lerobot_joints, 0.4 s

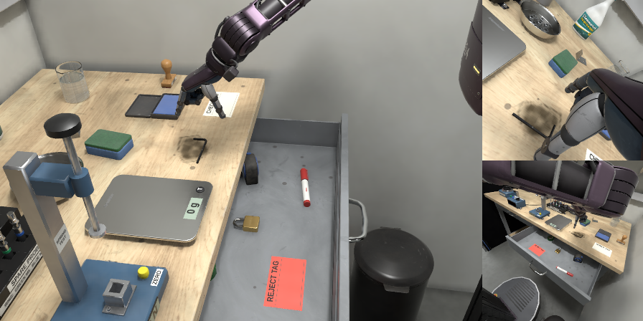R joints 75 50 -103 89 44 -43 64, 573 -231 263, 0 0 -100, 100 0 0, 61, tips 13 -11 103, 13 89 104, 5 36 63, -8 34 55, -18 32 50. Torso joints 854. Camera 310 599 786, 17 -78 -60, -98 -18 -4
{"j1.pos": 74.7, "j2.pos": 49.8, "j3.pos": -102.5, "j4.pos": 88.5, "j5.pos": 43.5, "j6.pos": -42.6, "j7.pos": 64.0, "grip.pos": 75, "thumb_x.pos": 12.7, "thumb_y.pos": -10.6, "thumb_z.pos": 103.2, "index_x.pos": 12.8, "index_y.pos": 88.8, "index_z.pos": 103.9, "middle_x.pos": 4.7, "middle_y.pos": 36.5, "middle_z.pos": 62.5, "ring_x.pos": -8.5, "ring_y.pos": 34.0, "ring_z.pos": 55.2, "little_x.pos": -17.7, "little_y.pos": 32.4, "little_z.pos": 50.2, "t1.pos": 853.5}

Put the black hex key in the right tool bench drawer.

{"j1.pos": 73.4, "j2.pos": 49.2, "j3.pos": -102.4, "j4.pos": 86.9, "j5.pos": 42.7, "j6.pos": -41.3, "j7.pos": 64.0, "grip.pos": 52, "thumb_x.pos": 12.7, "thumb_y.pos": 2.5, "thumb_z.pos": 97.8, "index_x.pos": 12.8, "index_y.pos": 74.1, "index_z.pos": 96.5, "middle_x.pos": 4.7, "middle_y.pos": 36.5, "middle_z.pos": 62.5, "ring_x.pos": -8.5, "ring_y.pos": 34.2, "ring_z.pos": 55.1, "little_x.pos": -17.5, "little_y.pos": 32.4, "little_z.pos": 50.1, "t1.pos": 853.5}
